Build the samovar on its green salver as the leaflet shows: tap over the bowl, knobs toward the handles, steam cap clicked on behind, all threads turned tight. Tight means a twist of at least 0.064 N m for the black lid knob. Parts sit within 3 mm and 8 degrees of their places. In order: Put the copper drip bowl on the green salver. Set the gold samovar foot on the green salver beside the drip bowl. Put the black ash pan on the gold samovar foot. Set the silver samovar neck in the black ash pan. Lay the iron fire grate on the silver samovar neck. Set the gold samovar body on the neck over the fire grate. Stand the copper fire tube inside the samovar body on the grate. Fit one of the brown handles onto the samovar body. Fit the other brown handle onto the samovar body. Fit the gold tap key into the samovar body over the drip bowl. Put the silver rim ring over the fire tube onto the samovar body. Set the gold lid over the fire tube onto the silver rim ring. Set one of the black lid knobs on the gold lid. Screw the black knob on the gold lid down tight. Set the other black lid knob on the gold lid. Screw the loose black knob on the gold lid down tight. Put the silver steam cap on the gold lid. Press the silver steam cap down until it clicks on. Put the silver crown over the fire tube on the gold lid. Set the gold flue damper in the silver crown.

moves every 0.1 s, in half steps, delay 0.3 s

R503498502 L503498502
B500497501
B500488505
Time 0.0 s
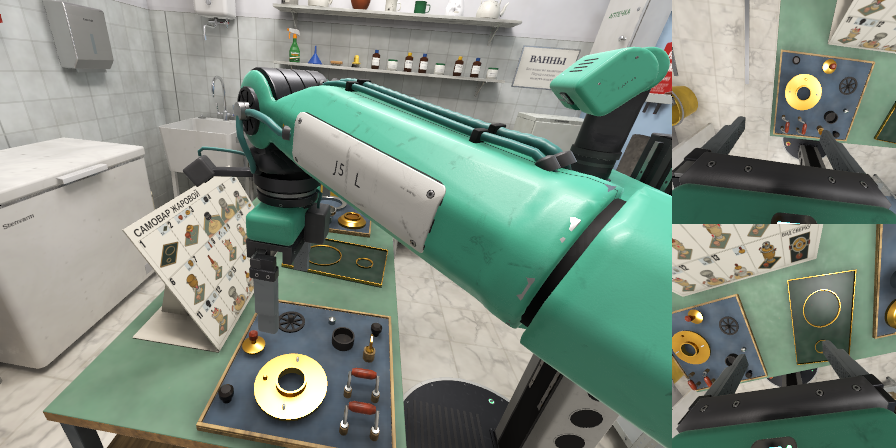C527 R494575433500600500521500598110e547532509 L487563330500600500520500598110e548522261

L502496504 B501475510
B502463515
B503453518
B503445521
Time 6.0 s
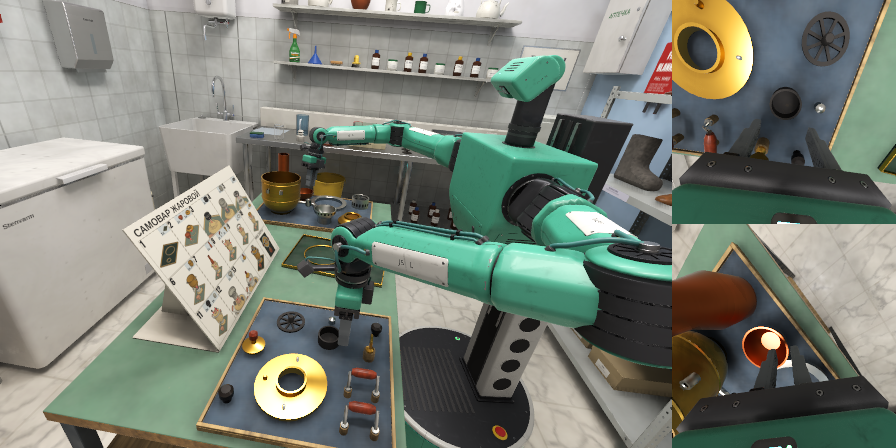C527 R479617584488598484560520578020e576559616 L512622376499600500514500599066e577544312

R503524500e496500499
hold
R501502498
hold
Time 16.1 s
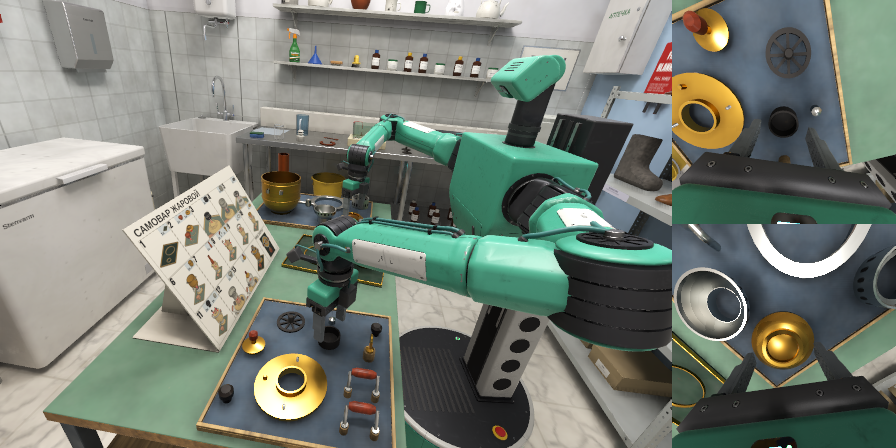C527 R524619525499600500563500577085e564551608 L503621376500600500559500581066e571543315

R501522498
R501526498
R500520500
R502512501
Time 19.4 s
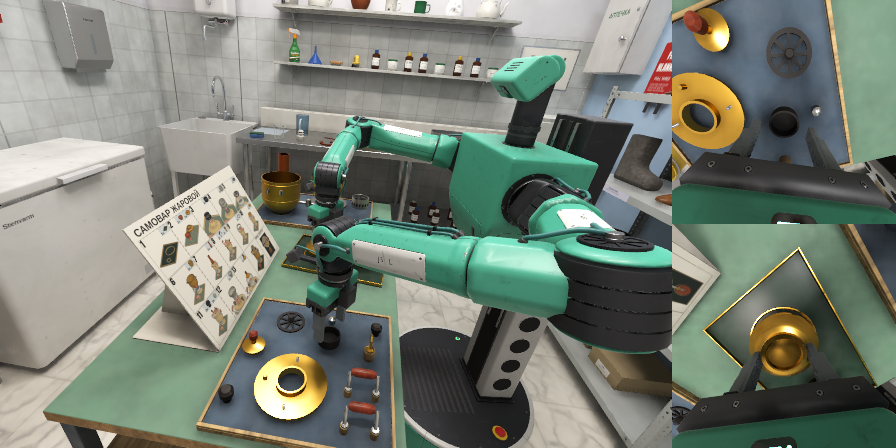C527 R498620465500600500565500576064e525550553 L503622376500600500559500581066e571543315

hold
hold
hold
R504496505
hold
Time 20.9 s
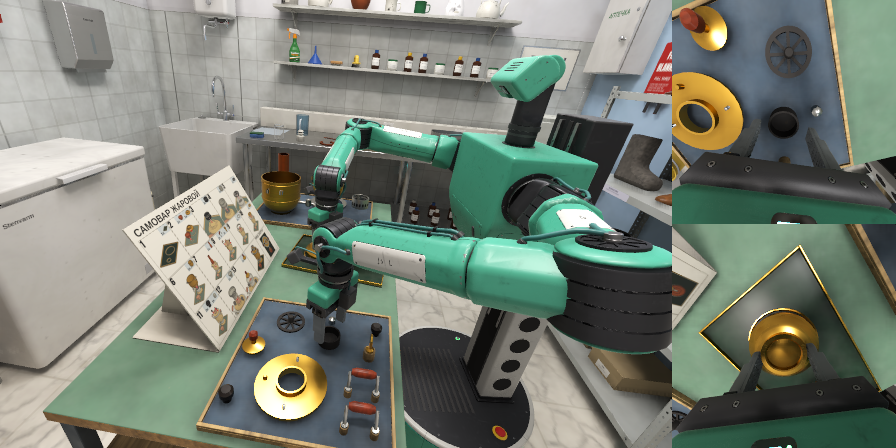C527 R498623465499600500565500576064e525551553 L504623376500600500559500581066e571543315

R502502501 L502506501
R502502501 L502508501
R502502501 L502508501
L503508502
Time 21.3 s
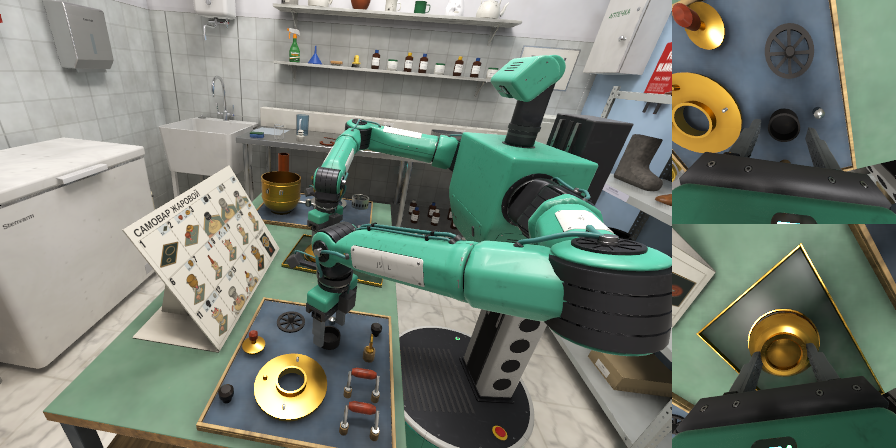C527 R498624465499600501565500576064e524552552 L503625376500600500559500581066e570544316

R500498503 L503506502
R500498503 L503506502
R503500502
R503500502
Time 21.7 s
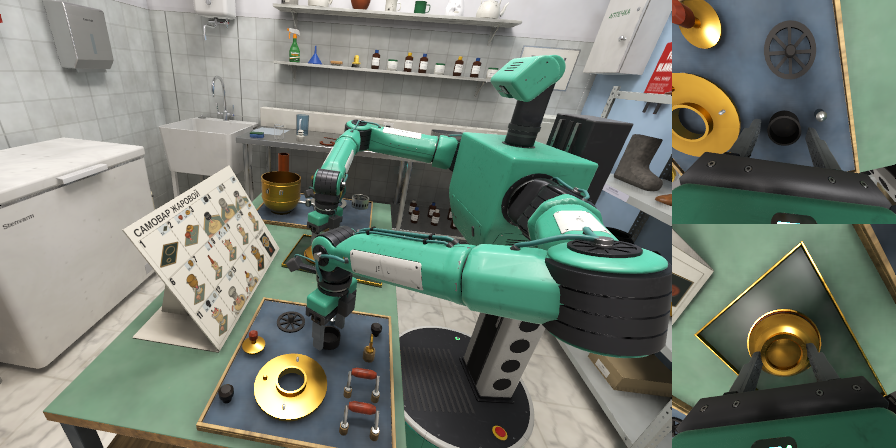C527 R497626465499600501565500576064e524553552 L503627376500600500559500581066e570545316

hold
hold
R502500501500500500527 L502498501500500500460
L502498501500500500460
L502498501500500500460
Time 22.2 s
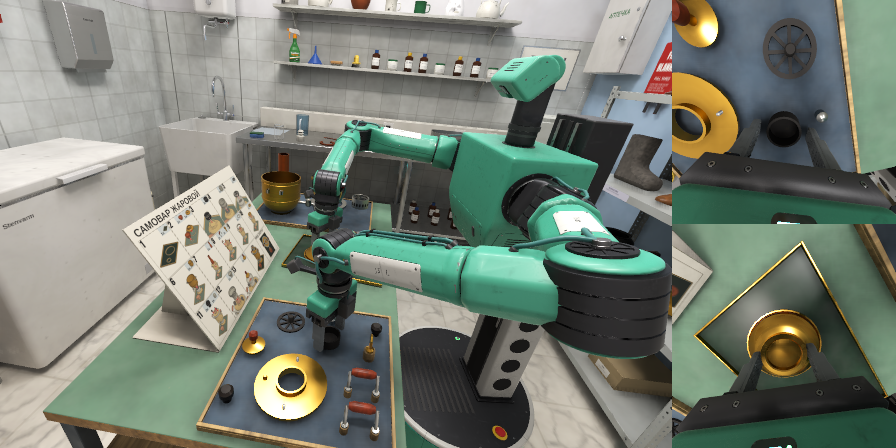C527 R497626465499600501565500576064e524553552 L504628376500600500559500581066e570545316

L502498501500500500490
R502488504 L502488504500500500490
R504470505 L503468507500500500490
R509448521 L500452527
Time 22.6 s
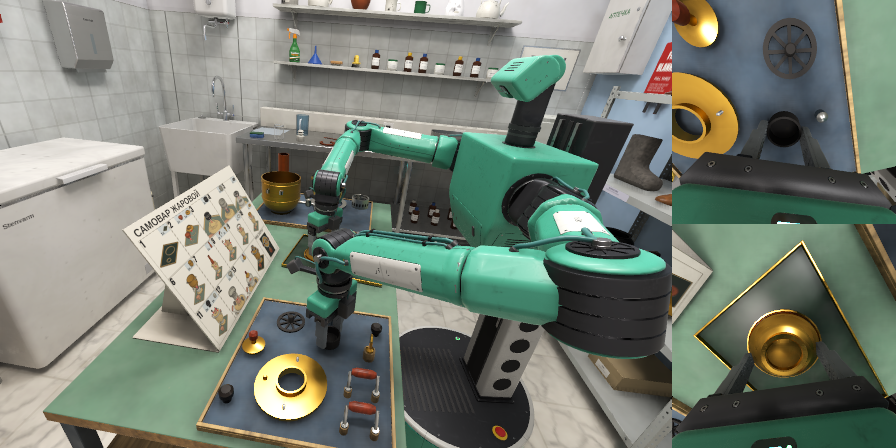C527 R497626465499600501565500576091e524553552 L504628376500600500559500581047e570545316

R519432546500502500500 L497446559500498500500e466470527
R526440573500504500500 L494454594500496500500e443462545
R533466595500504500500 L493472616499494502500e423470563
R537486610500504500500 L490488626500494500500e416478572
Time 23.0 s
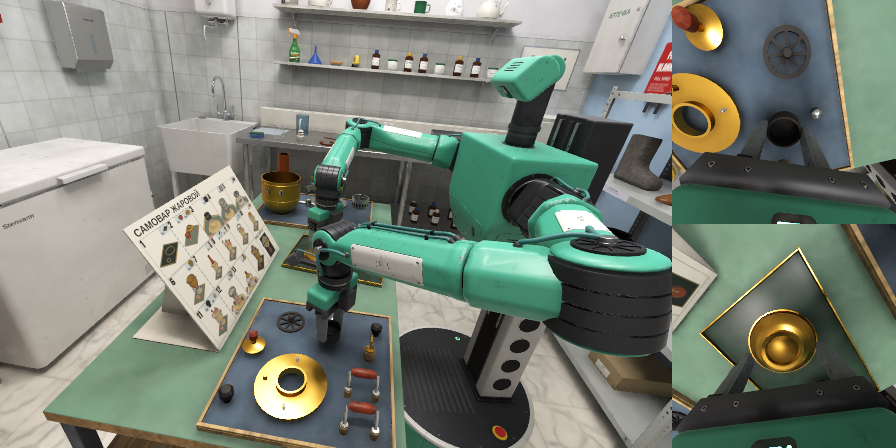C527 R498622465499600501565500576091e525550554 L504624377500600501559499581047e570544316

R541494618500504500500 L491494629500494500500e414480581
R544496620500504497500 L493494630502494501500e419482589
R544494620500504497500 L494492629502494501500e423486593
R544496620501504498500 L492492627502494501500e429488599
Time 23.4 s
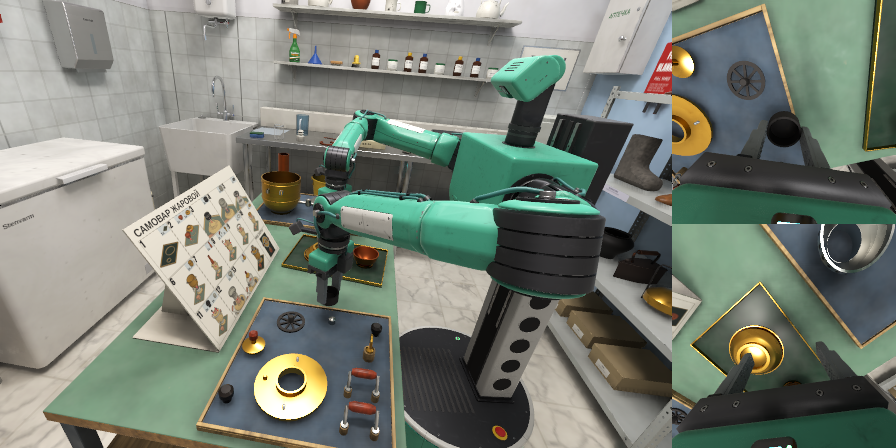C527 R504613482498600501566501575091e533545572 L502617397500600500557500582047e555537328

R544496620501506498500 L491492629
R544496620e599510591 L491492629500496500500
R542494619500504500500e608510585 L492492627500494500500
R542494619502504501500e614514577 L492494620502494501500
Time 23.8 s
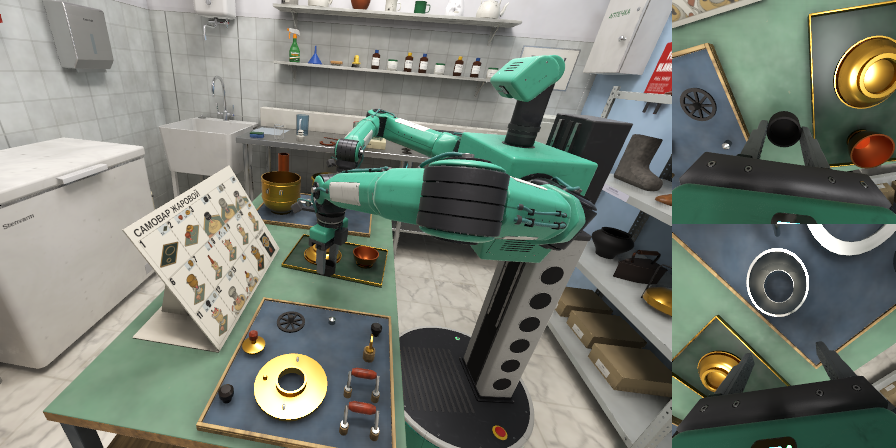C527 R514612510499600500569501572091e550546595 L500616428500600500552500585047e540533348

R544496618503506500500 L494502604502496501500
R542494616501506498500 L496510574502496501500
R541496614 L499520536
R538502604500504500500 L500520510
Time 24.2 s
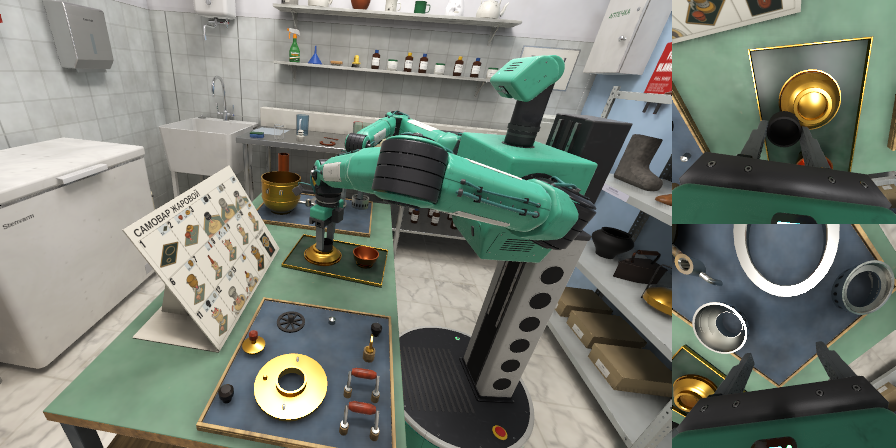C527 R523611536499600500571501570091e573549614 L499615455500600500549500587047e529532371

R534512586
R523522561503502500500
R511528530
R504522508
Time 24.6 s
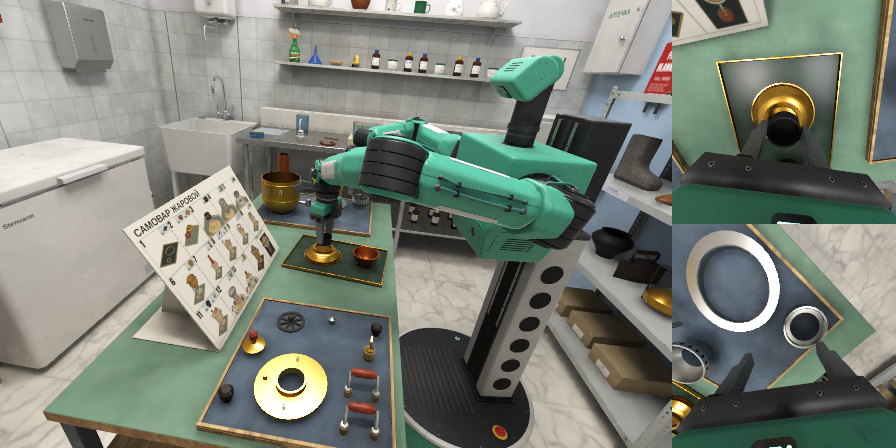C527 R532611560499600499574501568091e600555624 L498618466500600500547500588047e525535380

hold
hold
hold
hold
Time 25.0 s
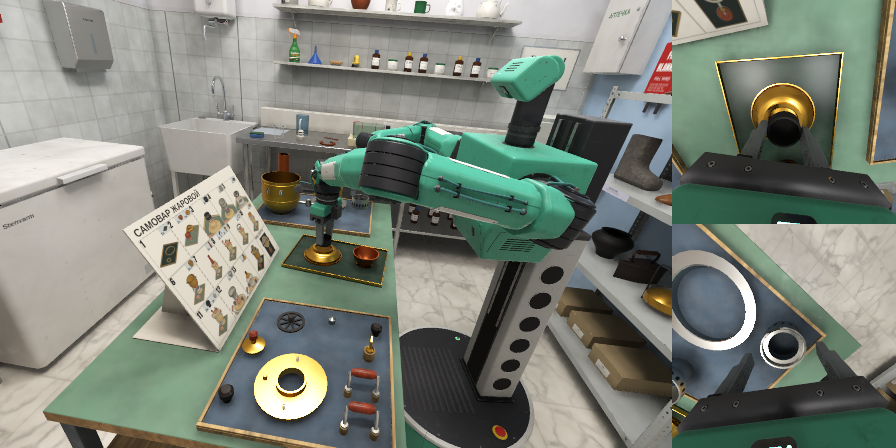C527 R535617568500600500574500567091e608558625 L498619465500600501548499588047e525535380

hold
R499498494 L501498496
hold
hold
hold
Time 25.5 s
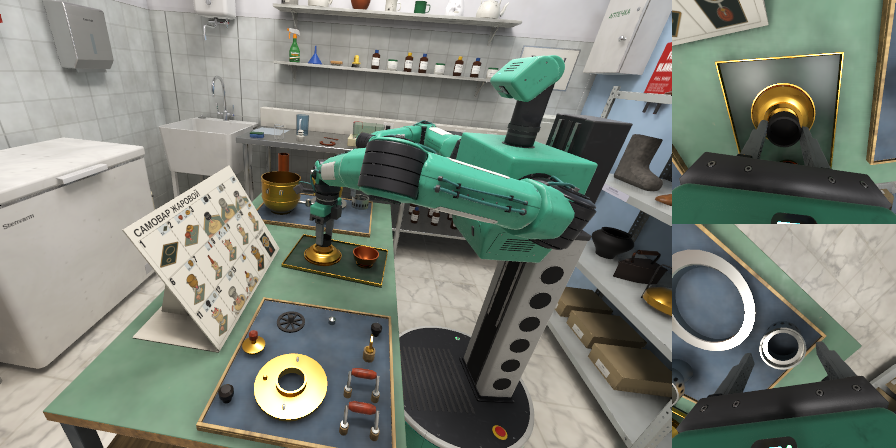C527 R535617568500600500574500567091e608558625 L498618465500600501548500588047e525535380

hold
R504500498 L504502498
R504506498 L504504498
R502508497 L502506497
R501508498 L501504498
R501508498 L501504498
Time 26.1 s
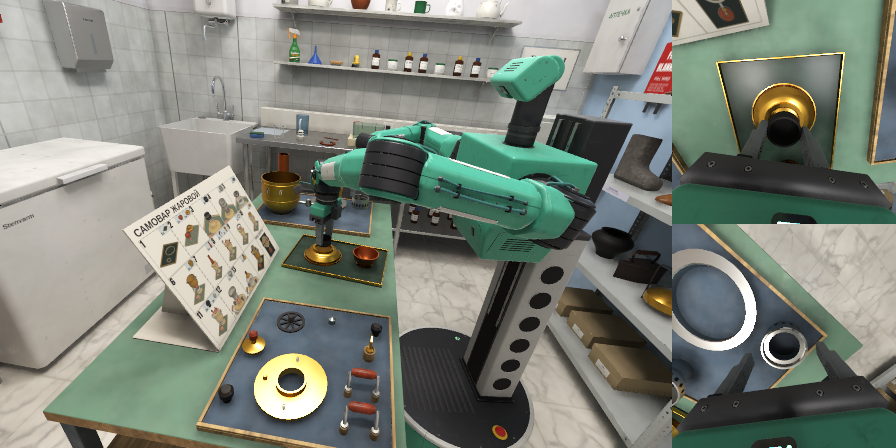C527 R535617568500600500574500567091e608558625 L498619465500600501548500588047e525535380

R504510498 L503504500
R504510498 L504506498e498500506
R501508498 L504506498
R501508498 L501504498
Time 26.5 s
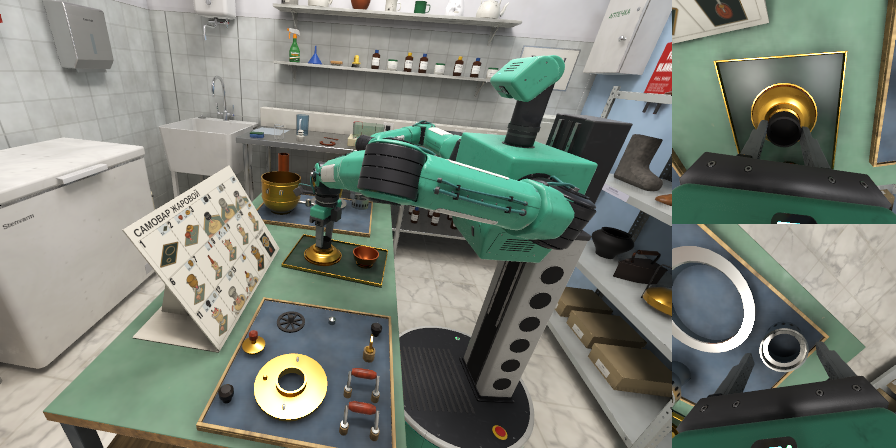C527 R535619568500600500574500567091e607558625 L498620465500600501548500588047e525536380

R501508498 L501506498
R501508498 L501504498
R501508498 L501504498
R504508498 L502502497
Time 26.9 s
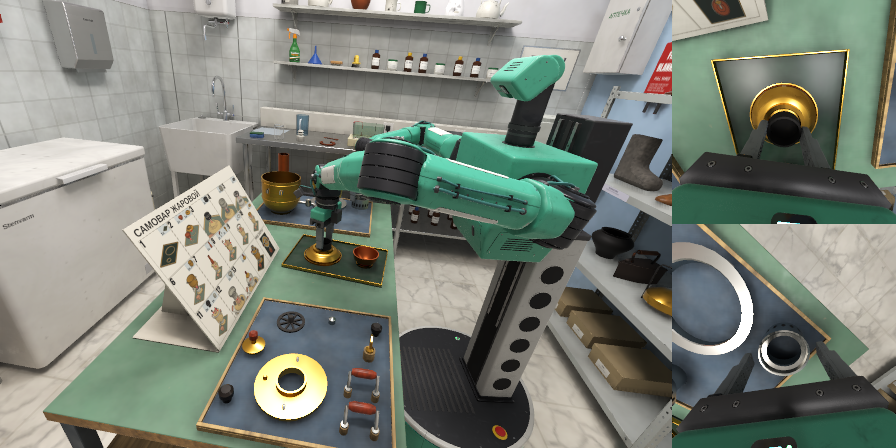C527 R535621567500600500574500567091e607558625 L498622465500600501548500588047e525536380

R504506498 L504502498
R501504498 L503502500
R501500498 L501502498
hold
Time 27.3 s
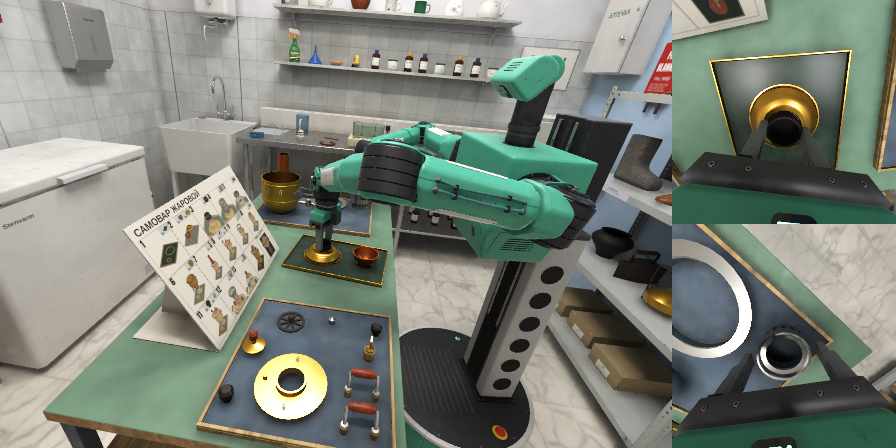C527 R535624567500600500574500567091e607559625 L498623465500600501548500588047e525537380

hold
hold
R501498498500502500460 L502500497500500500511
R501498498500502500460
R501498498500500500460 L503500500
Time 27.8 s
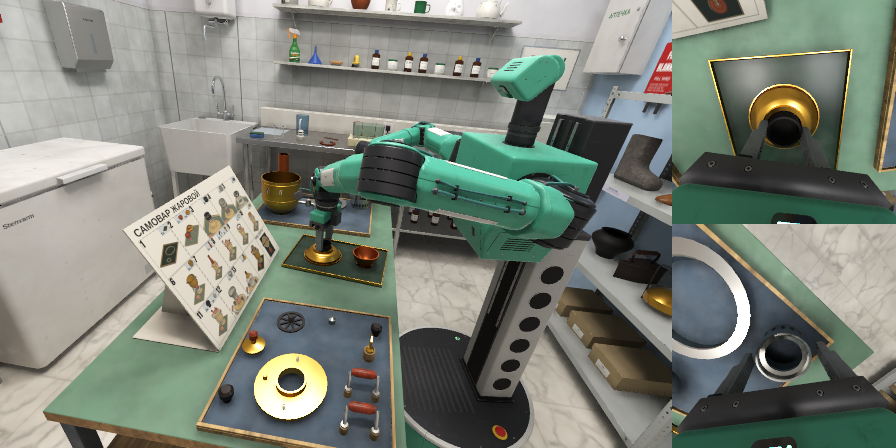C527 R535625567500600500574500567091e607559625 L498623465500600501548500588047e524537380

R501496498500500500490
R501488498500500500490 L501488498
R502472497500500500490 L500468493
R500450490 L499454474
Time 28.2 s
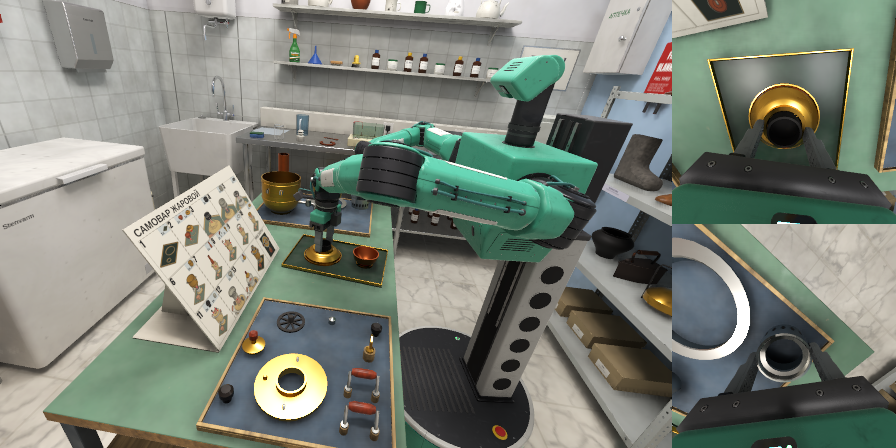C527 R535625568500600500575500567073e607559625 L498624465500600500548500588058e524537381

R495426476502504501500 L492452443e519476452
R488416455502508501500 L484466410500498500500e528484427
R480428432500514500500e427466482 L479490386500496500500e532498415
R471452413500518500500e407460472 L476508376500496500500e534510411
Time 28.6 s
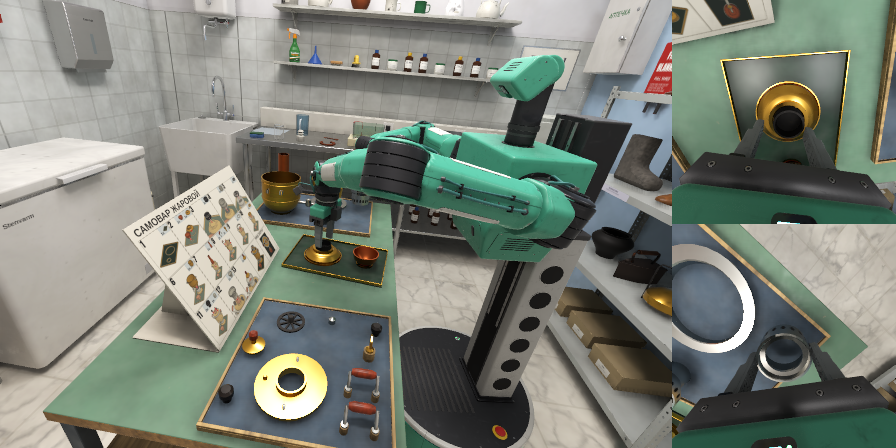C527 R535618567500600500575500566073e607558625 L498617462500600500548500588058e526535378

R467474402500520500500e395462464 L476512372e539514412
R466490397500522500500e388468454 L476512372500498500500e542518417
R463496390500524500500e386470443 L476512372500496500500e542520422
R464496385500524500500e384472431 L476512372e544518428
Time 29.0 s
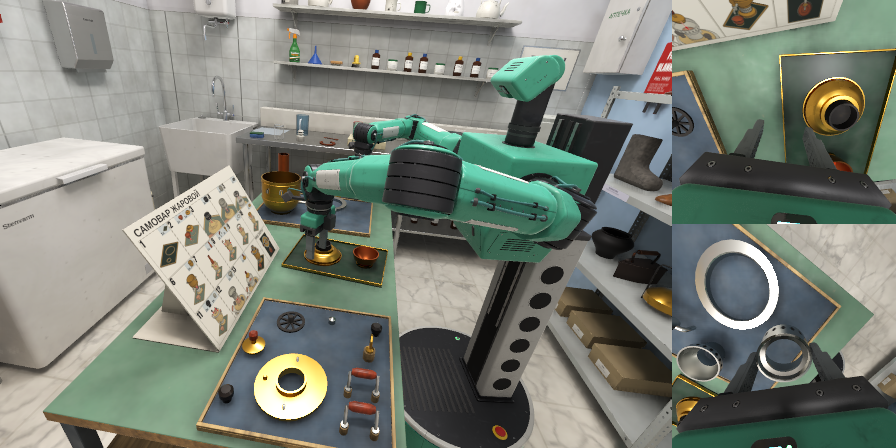C527 R529605552499600501582500558073e593552622 L492616438500600501546499589058e532533360

R464498383499524502500e389476425 L476512372e544518436
R463498384499524502500e395480417 L479512379497496500500e541518446
R460498385499524502500e402482410 L481510393e534518456
R461498386499526502500e409484405 L486510416e527512470
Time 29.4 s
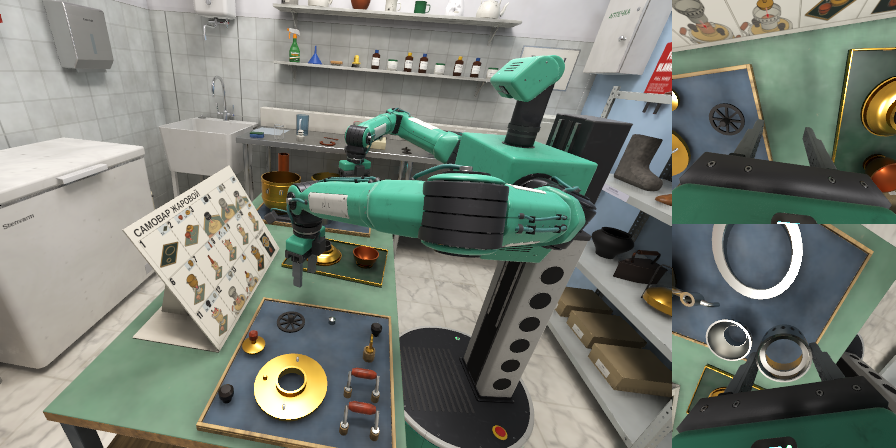C527 R522604532500600501590499545073e569545611 L487618415500600501544499590058e542537343

R463496384499526502500e416488400 L491510447
R461496386499524502500e424490396 L497508473
R460498388497524500500e434492396
R462498389497524500500
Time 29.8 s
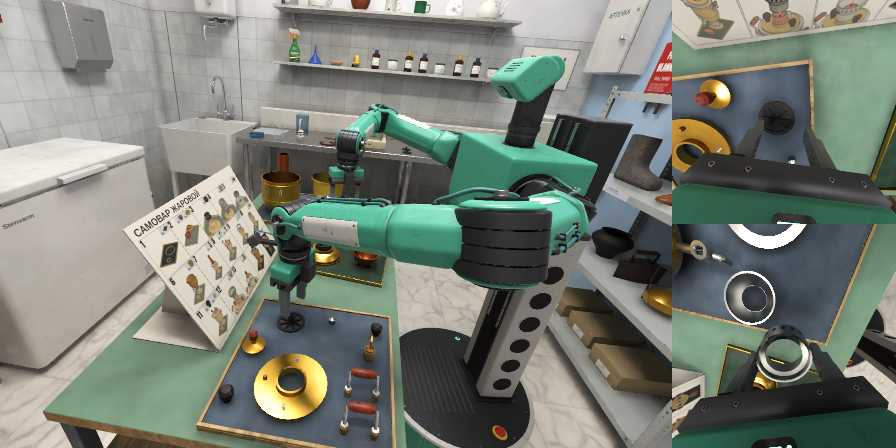C527 R512605504500600501597500525073e548541592 L482621390500600500542500591058e550540332

R463498390500524500500
R467504402500522500500
R473518421499518502500 L502498501
R480530449499512502500
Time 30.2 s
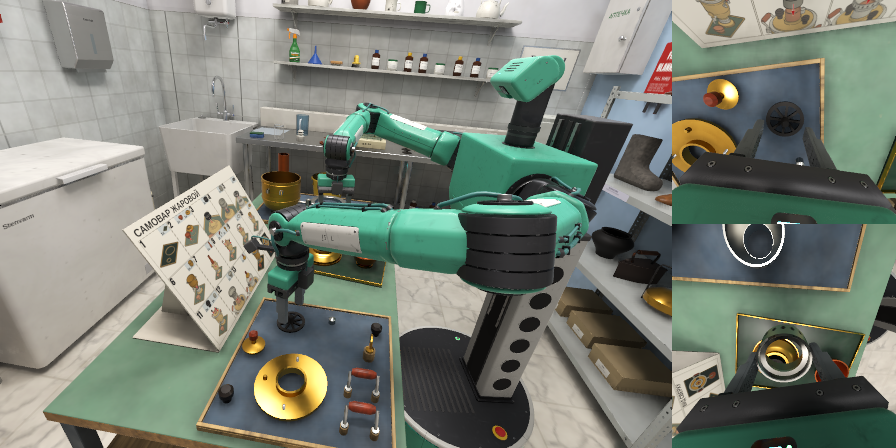C527 R504605483500600500600500510073e533539570 L482622388500600500542500591058e551541331

R492530477
R498520496
R500510503499500502500
hold
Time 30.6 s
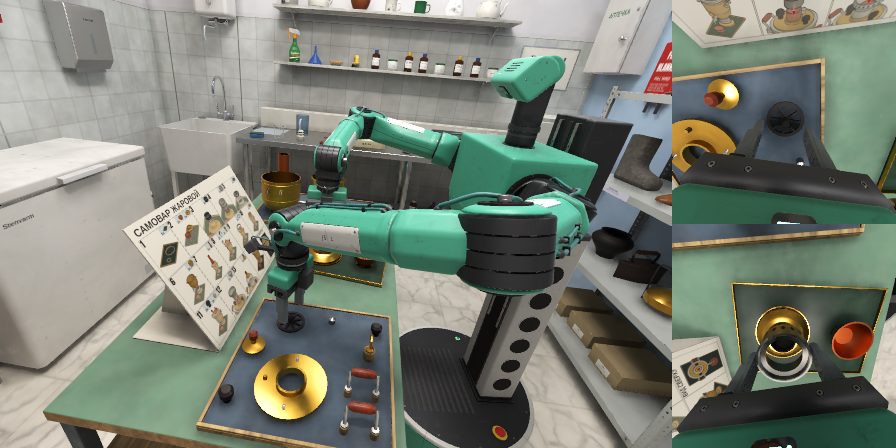C527 R498609464501600501600499496073e526541553 L482623388500600500542500591058e551541331

hold
hold
R502496504
hold
R504496505 L502496504
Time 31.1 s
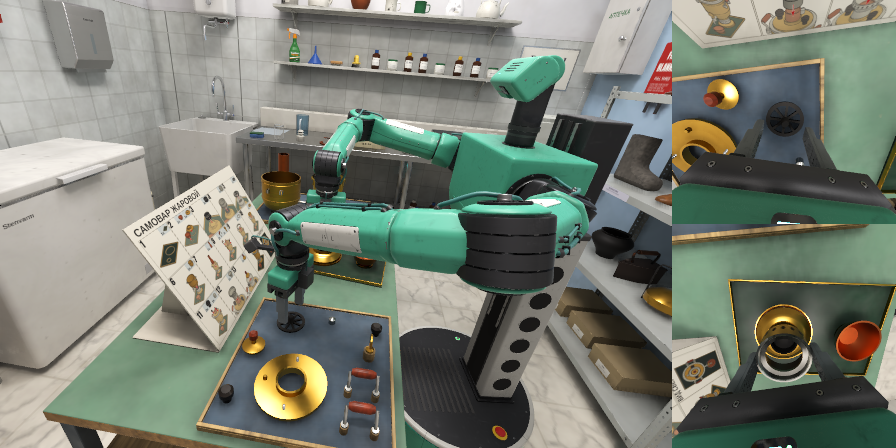C527 R497612464500600500600500496073e526543552 L482622388500600500542500591058e551541331

R503496507 L501496506
hold
hold
hold
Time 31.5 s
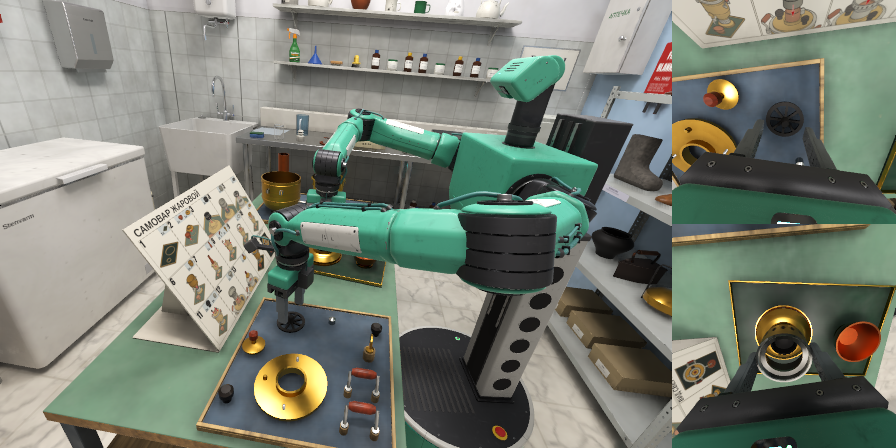C527 R498612465500600500600500496073e526543552 L482622388500600500542500591058e551541331

L502498501500498500472
R503502502 L503502502
R503506500 L503506502500500500500
R503508500 L502508501
R503508500 L502508501
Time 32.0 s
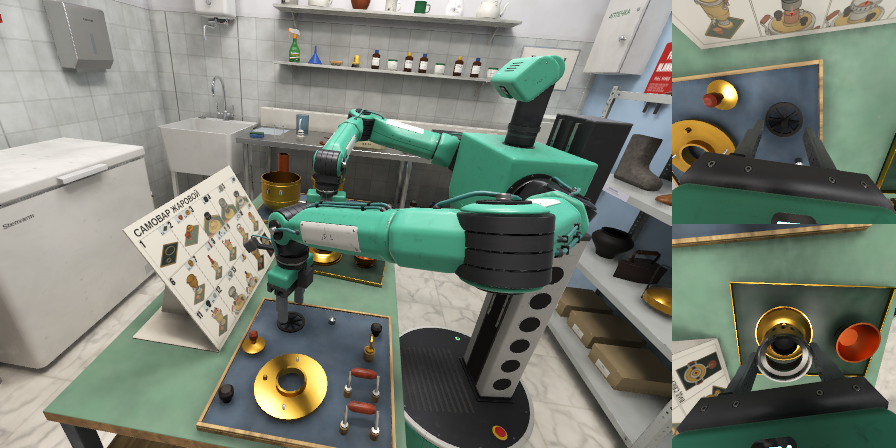C527 R498612465500600500600500496073e526543553 L481622389500600500542500591052e551540331

R502508501 L502508501
R503508502 L502508501
R503508502 L502508501
R502508501 L503508502
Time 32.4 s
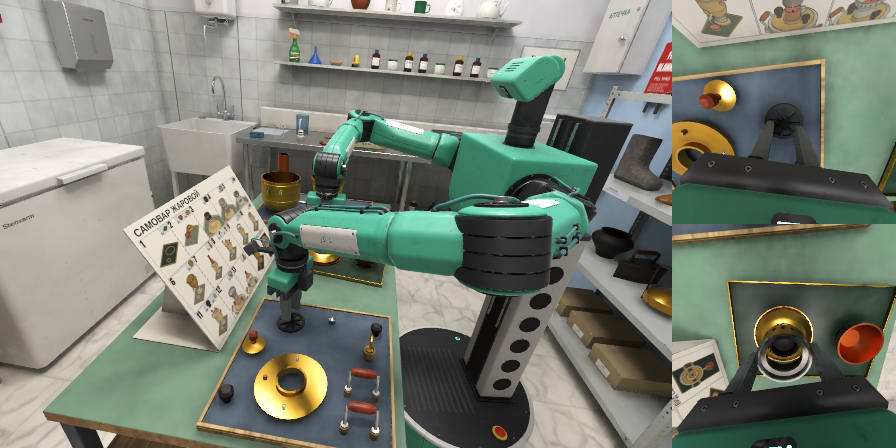C527 R498613465500600500600500496073e525544552 L481624389500600500542500591030e550541331

R500508503 L503508502
R500510503 L502508501
R502510501 L502508501
R502508501 L502506501
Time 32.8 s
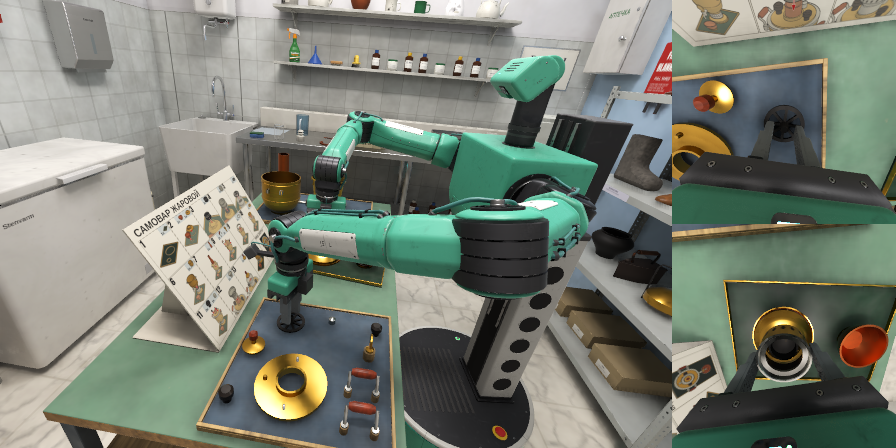C527 R498616465500600500600500496073e525545552 L481627389500600500542500591030e550543332

R503506502 L503504502
R503504502
R503504502
R502504501
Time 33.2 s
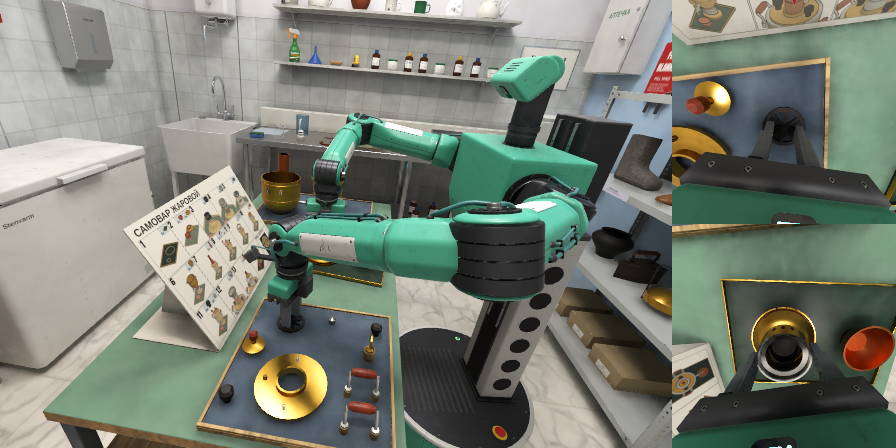C527 R498619465500600500600500496073e525547552 L481629389500600500542500591030e550544332

hold
hold
R502500501500500500511 L502498501500500500470
hold
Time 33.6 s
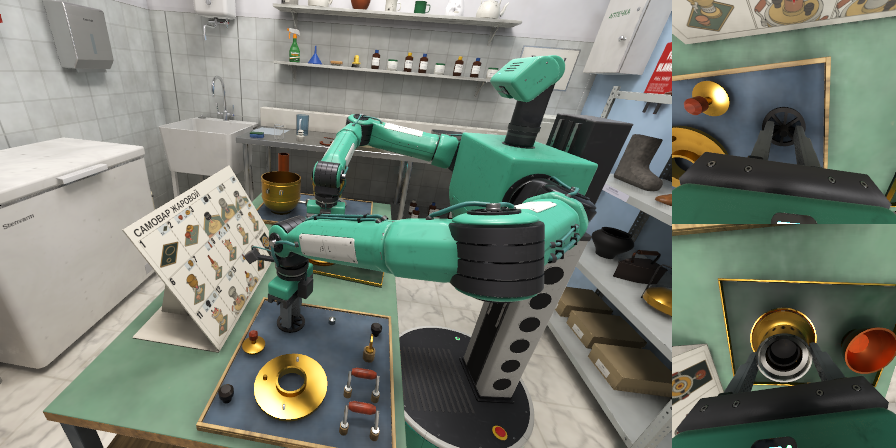C527 R498620465500600500600500496073e525548552 L482629389500600500542500591030e550544332

hold
hold
R502496504 L502496501
R502478504 L502482504
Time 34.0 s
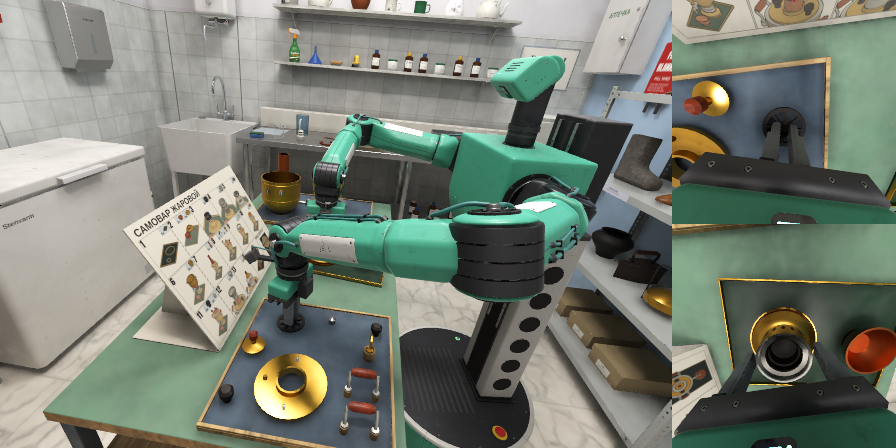C527 R498620465500600500600500496084e525548552 L482629389500600500542500591012e549544332

R500456507e505474504 L503464510
R495428521 L509444531500498500500
R489412539500502500500 L515436558e485468524
R480418565 L519446587500498500500e472466539
R471436585500504500500 L522464607500496500500e461476551
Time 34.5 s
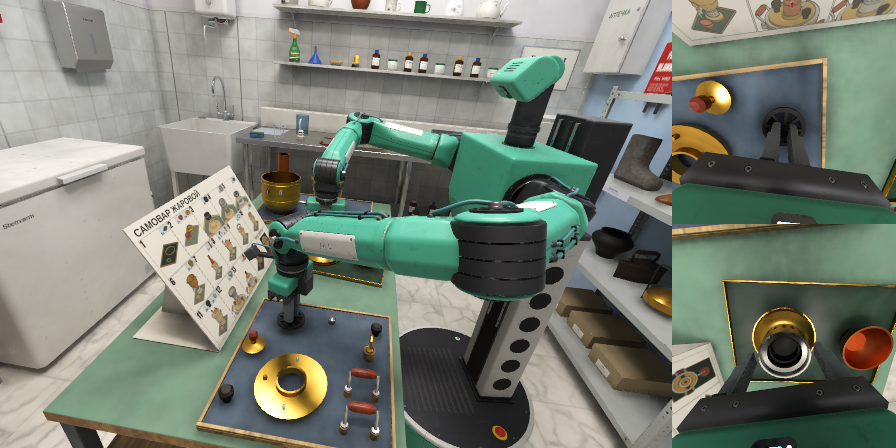C527 R497616465500600500600500496084e525545552 L482626389500600500542500591012e550543332

R464456602500504500500 L523474615500494500500e457478560
R461466612500506500500 L525476616
R459472618 L526474618500496500500
R458470620500504500500 L526476618500496500500e456480579
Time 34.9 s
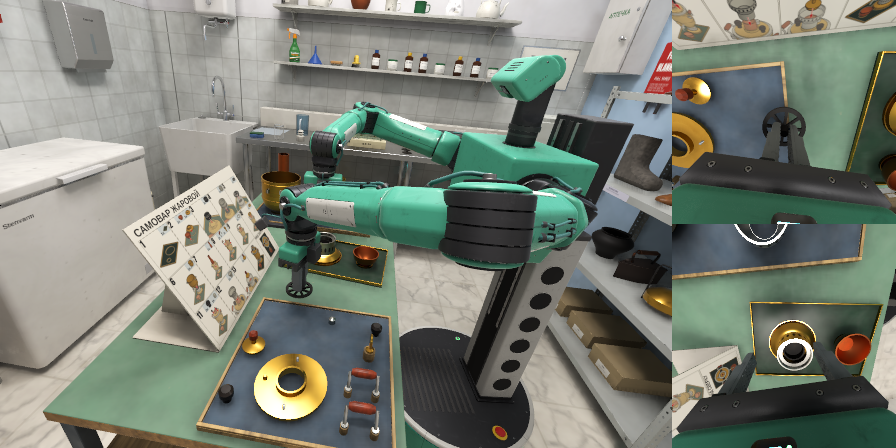C527 R493600477500600500600500494084e530537562 L485616406500600500540500592012e545536338

R458472620500506500500 L524476618500496500500
R460472621502506501500 L524476618502496501500
R458472620502504501500e533500546 L526476615502494501500e465486586
R457474617502504501500e529498538 L525478609e471484588
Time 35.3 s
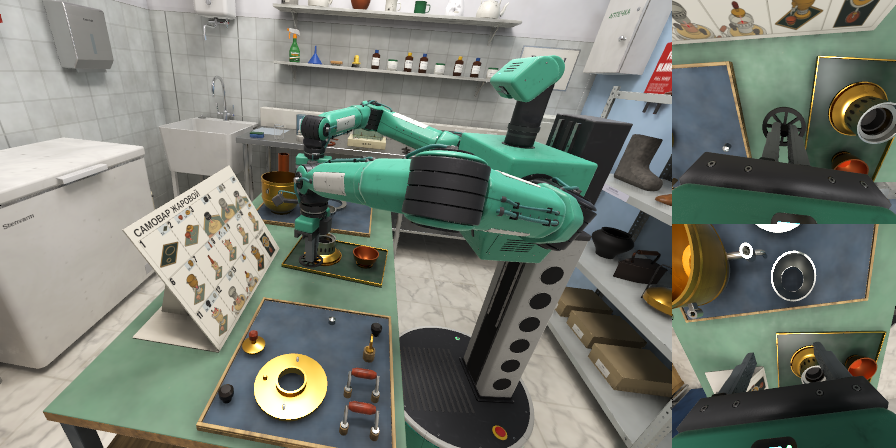C527 R485594502500600500600500491084e538537578 L491611430500600500537500593012e537531353

R464484605500504500500e523504529 L521492594500496500500e474496580
R470498587500504500500e515510521 L516512573e478510565
R483514552 L510524541e484516540
R493522520 L504524515e490516517
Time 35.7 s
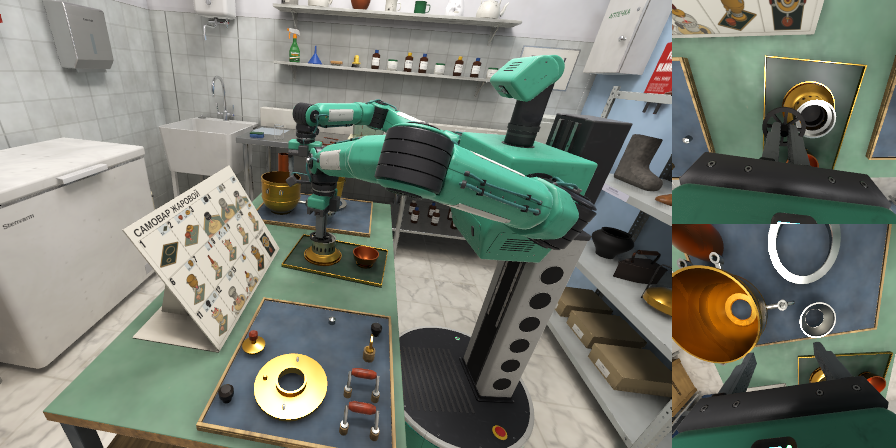C527 R476588528500600500599500487084e546537589 L496606455500600500534500594012e530527371

R500516500 L503516500e495512504
hold
L504498498
R503498500
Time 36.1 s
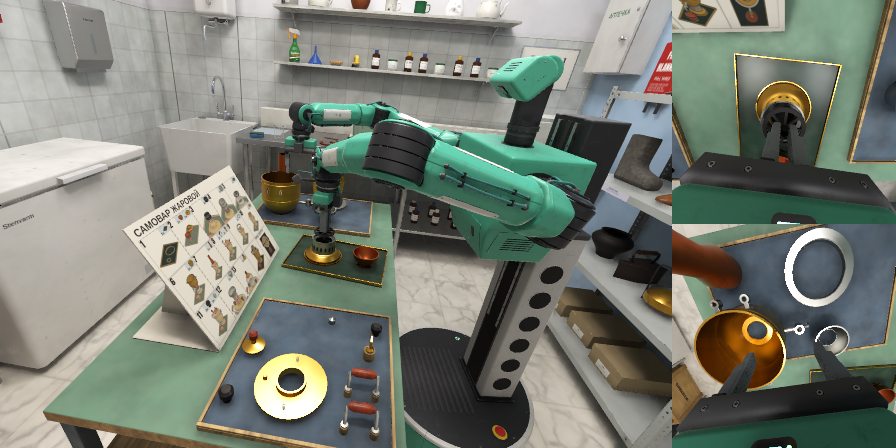C527 R471591541500600499599500486084e549539593 L498610466500600500532500595012e527529381

hold
hold
R502498497
R503498492 L502498494
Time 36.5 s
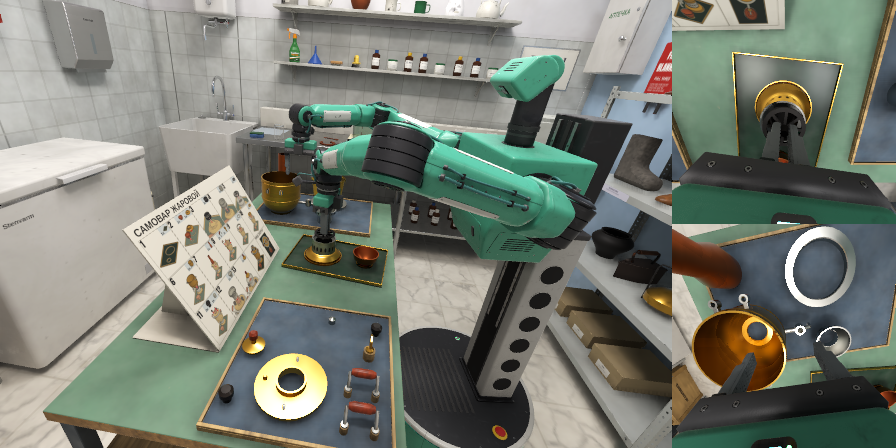C527 R471591541500600500599500486084e549539593 L498611466500600500532500595012e527529381

R503498492
L501498496
R502498497
hold
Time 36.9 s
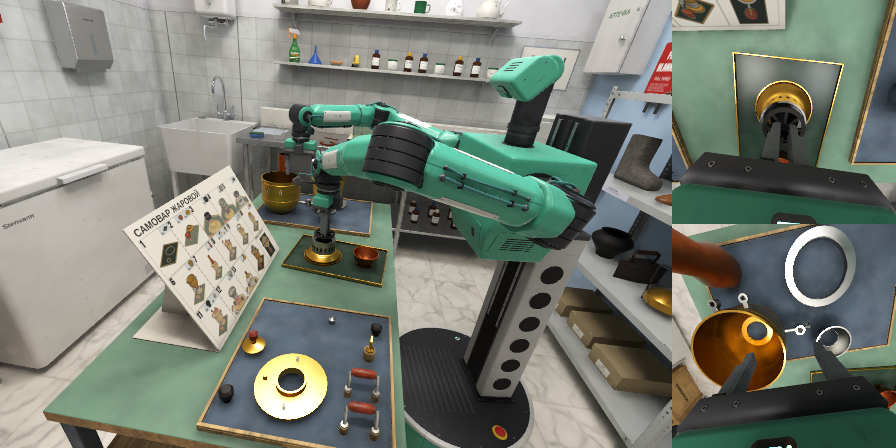C527 R471591540500600500599500486084e549539593 L498611465500600500532500595012e527529380

R501498498500500500460
R501500498500500500460 L501500498
R504504498500500500460 L501502498
R504508498502500501463 L503504500
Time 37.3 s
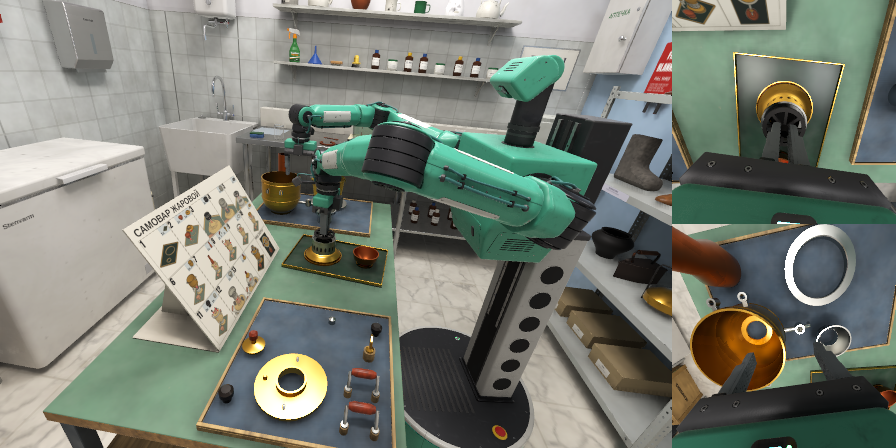C527 R471592540500600500599500486084e549539592 L498611465500600500532500595012e527529380

R503510500 L504504498
R503508500 L504504498
R501508498 L501504498
R502508497 L501504498
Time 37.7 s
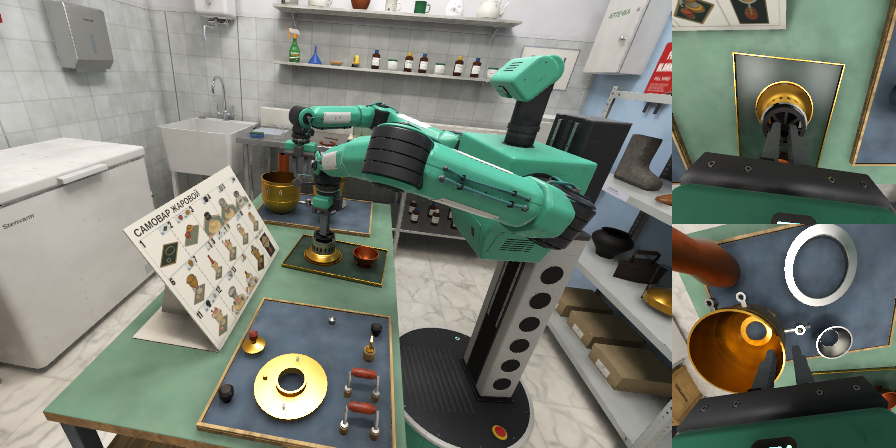C527 R471593540500600500599501486024e549540592 L498612465500600500532500595012e527530380

R502508497 L501504498
R503508500 L504504498502500501500
R503508500 L504504498
R503510500 L501504498
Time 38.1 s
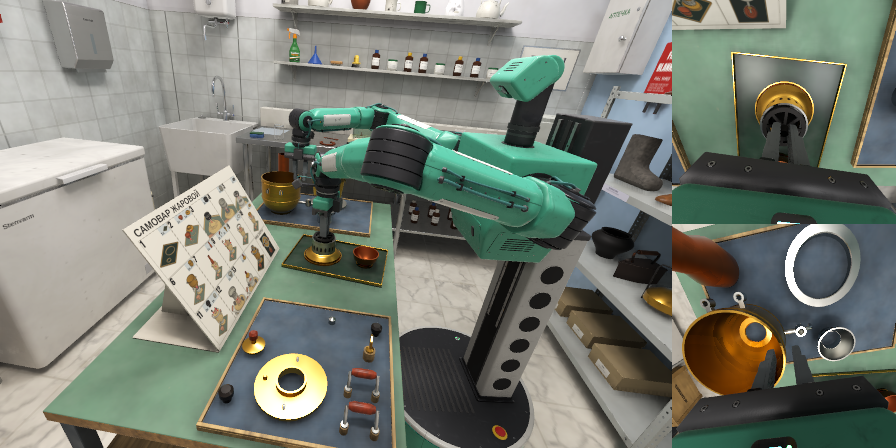C527 R471595540499600500599501486024e548541593 L498613465500600500532500595012e526530380

R502510497 L501504498
R501510498 L501502498
R501508498 L501502498
R501508498 L501502498
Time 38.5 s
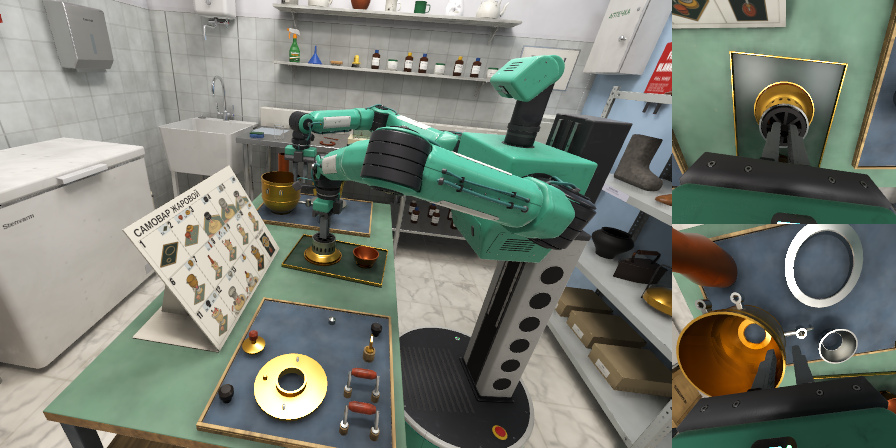C527 R472598540500600500599501486024e548542593 L498615465500600500532500595012e526531380

R502508497
R504508498 L502500497
R504506498 L502502497
R503504500
